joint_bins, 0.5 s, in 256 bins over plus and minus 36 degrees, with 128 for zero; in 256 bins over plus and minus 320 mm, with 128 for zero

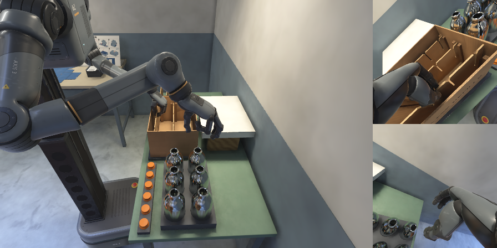R joints -12 56 -1 128 25 -77 55, 478 -403 446, -1 0 -100, 90 -44 0, 62, tips 17 8 123, 27 86 125, 6 86 124, -13 40 67. L joints -8 25 -47 106 0 -62 33, 369 90 189, -24 6 -97, -92 30 24, 0, tips 17 -37 123, 24 -53 124, 6 -51 124, -14 -43 56. Torso joints 913. Base. Camera 332 -850 832, 17 77 -61, 98 -21 1

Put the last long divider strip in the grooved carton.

129 128 127 127 128 128 128 164 128 128 128 128 128 128 128 128 128 128 128 128 142 119 124 92 142 137 125 0 128 128 128 128 128 128 128 128 128 128 128 128 128 128 128 128
